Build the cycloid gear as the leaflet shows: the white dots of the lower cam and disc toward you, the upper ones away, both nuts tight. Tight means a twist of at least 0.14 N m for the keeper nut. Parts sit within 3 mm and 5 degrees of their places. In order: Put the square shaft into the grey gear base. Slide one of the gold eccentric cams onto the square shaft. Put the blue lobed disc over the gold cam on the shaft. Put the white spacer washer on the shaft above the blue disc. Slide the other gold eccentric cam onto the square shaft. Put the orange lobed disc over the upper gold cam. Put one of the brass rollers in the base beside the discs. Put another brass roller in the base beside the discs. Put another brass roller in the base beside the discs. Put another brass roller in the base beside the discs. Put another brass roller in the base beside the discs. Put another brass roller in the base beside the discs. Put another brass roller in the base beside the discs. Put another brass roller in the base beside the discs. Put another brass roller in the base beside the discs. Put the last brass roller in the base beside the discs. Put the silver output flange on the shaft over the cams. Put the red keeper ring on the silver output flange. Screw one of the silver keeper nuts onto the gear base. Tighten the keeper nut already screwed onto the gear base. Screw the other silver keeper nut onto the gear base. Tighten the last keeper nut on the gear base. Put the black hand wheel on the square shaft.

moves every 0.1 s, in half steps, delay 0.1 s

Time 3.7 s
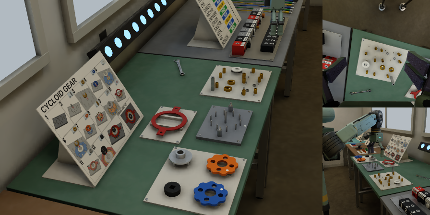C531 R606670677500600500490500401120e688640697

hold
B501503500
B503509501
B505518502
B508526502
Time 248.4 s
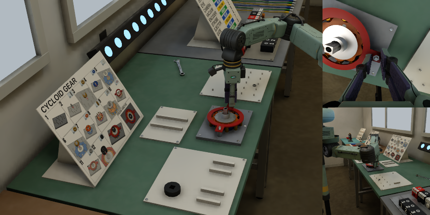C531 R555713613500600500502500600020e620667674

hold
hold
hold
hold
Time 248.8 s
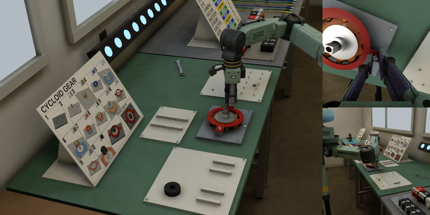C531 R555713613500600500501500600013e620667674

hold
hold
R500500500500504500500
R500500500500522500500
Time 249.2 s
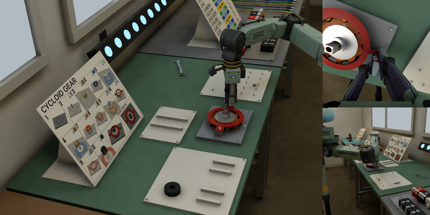C531 R555713613500600500502500600012e620667674

R500500500500544500500e503486500
R500500500500570500500
R501500502502590499500
R501500502502598499500e503478500
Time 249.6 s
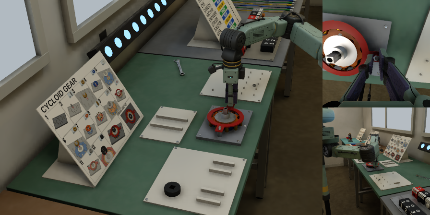C531 R555713613500600499533501595012e621665674

R501500502502600499500
R503500500502602499500
R503500500500600500500e504480499
R503500500500602500500
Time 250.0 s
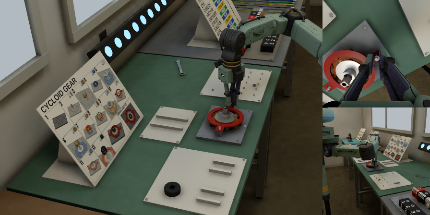C531 R555713613500600500588500548011e621662674

R504500499500604500500e503478497
R503500497500600497500
R503498495499602498500e499476496
R502498496500600500500
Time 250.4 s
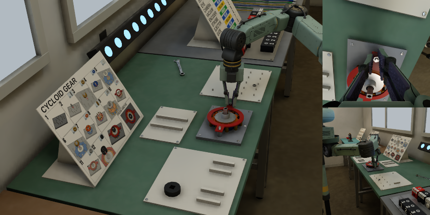C531 R555713614500600500597500474012e622658674

R502498499500600500500e502476496
R502498499499602498500
R500498497499604498500e502472496
R500498497500604500500
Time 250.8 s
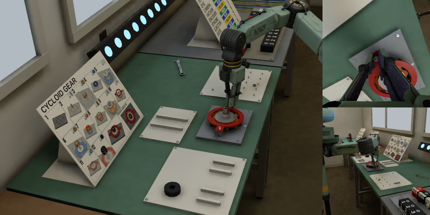C531 R555713614500600501554501416012e623653673

R503498497500600500500e507470496
R502498499498602501500
R502498499498602501500e505472493
R500498497500602500500
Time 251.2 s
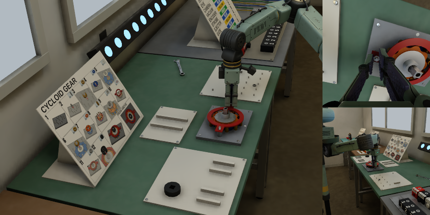C531 R555713614500600501481501402012e624647672

R499498498500596500500e505468493
R502498499498582501500
R502498499498566501500
R502498499499558498500
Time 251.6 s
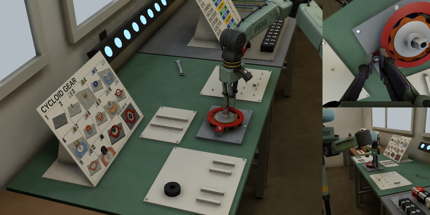C531 R555713613500600500422500438012e624641671

R502498499499558498500e497512503
R500498500500556500500
R500498500500556500500
R500498500500558500500
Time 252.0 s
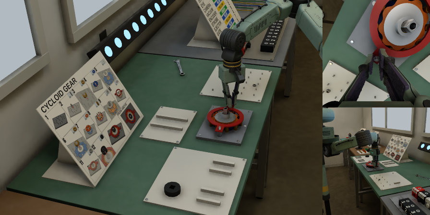C531 R555713613500600500403500475012e624641671

R500498503500554500500
R500498500500532500500
R500498500
R500498500501502502500
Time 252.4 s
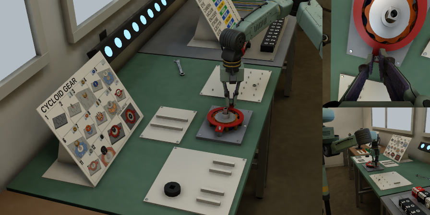C531 R555713613501600500400501510012e624639670

hold
hold
R500498500500500500514
R500498500500500500508
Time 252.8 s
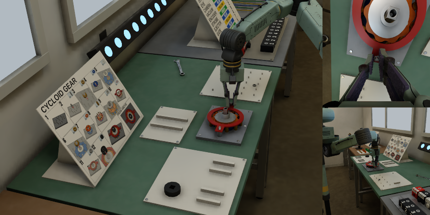C531 R555713613500600500401500511011e624639670

hold
R500500500
R500500500500498500500
R500500500500480500500
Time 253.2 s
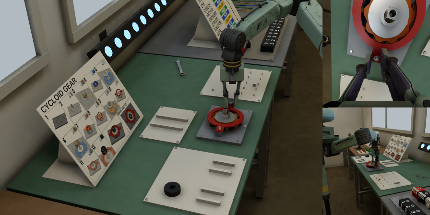C531 R555713613500600500401500511020e624639670

R500500500500456500500
R500502500500432500500
R500502500500410500500e498526507
R500500500500404500500
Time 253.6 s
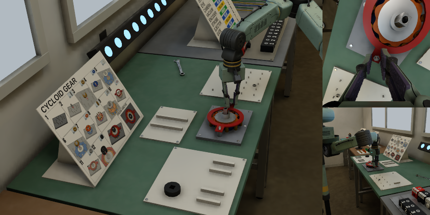C531 R555713613500600500402500479020e624642671

R500498500500402500500e498526507
R500500500500402500500
R500502500500400500500e495524504
R499500498500402500500
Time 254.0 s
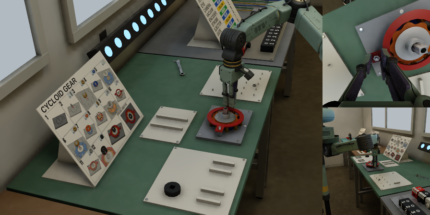C531 R555713614500600500442500418020e624648673

R500500500502400499500
R500500500502400499500e495520504
R500500500500400500500
R500500500500400500500
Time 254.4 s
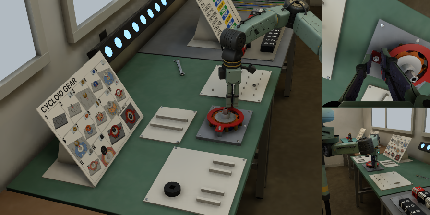C531 R555713613500600500513500401020e623654673

R500500500500400500500e496520501
R500500500500404500500
R500500500500402500500e494520500
R500502500500400500500
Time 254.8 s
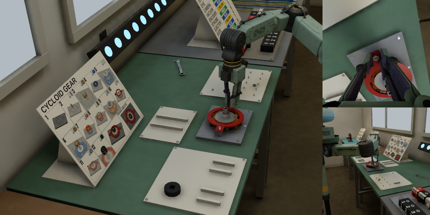C531 R555712613500600500577500437020e622659674

R500500500502402499500e496514501
R500500500500400500500
R500500500500406500500e497512500
R500500500500422500500
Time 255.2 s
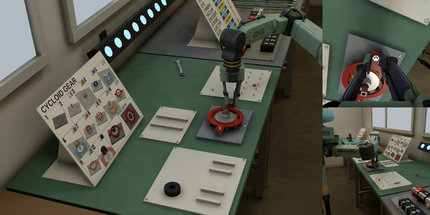C531 R555713613500600500600500507020e621663674

R500500500500442500500
R500500500500472500500
R500500500
hold
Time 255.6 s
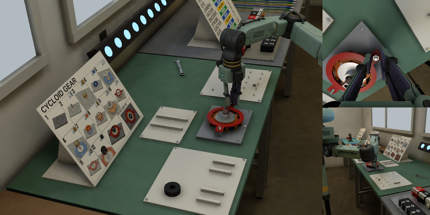C531 R555713613500600500587500549020e621665674

R500500500500500500480
hold
hold
hold
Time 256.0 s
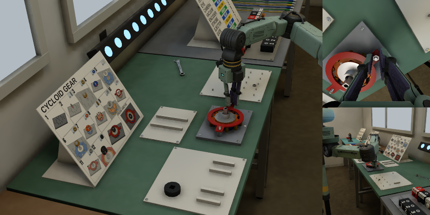C531 R555713613500600500587500549013e621665674

hold
hold
hold
hold
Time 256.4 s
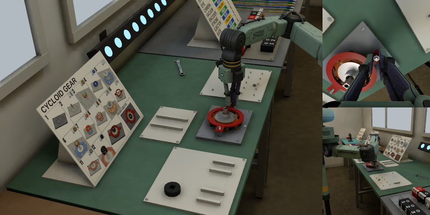C531 R555713613500600500587500549011e621665674

R503500500502504499500
R503500500502522499500
R503500500500544500500e502488499
R503500500500572500500
